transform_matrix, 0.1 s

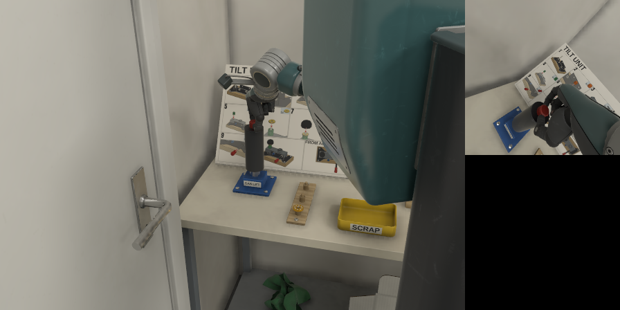R 667 67 174, 6 0 -100, 100 0 6, 7, tips 18 34 106, 17 67 108, 6 44 64, -10 41 57, -21 41 52. Base. Camera -420 279 666, 88 -12 -46, -16 -99 -4
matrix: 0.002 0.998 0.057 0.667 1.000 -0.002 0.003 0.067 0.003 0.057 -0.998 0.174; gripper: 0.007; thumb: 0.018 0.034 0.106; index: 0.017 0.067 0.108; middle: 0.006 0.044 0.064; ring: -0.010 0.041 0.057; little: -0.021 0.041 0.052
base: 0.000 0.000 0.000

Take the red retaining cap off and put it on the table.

matrix: 0.002 0.998 0.063 0.668 1.000 -0.002 0.005 0.068 0.005 0.063 -0.998 0.183; gripper: 0.000; thumb: 0.021 0.059 0.088; index: 0.023 0.041 0.090; middle: 0.006 0.045 0.063; ring: -0.010 0.042 0.057; little: -0.021 0.042 0.051
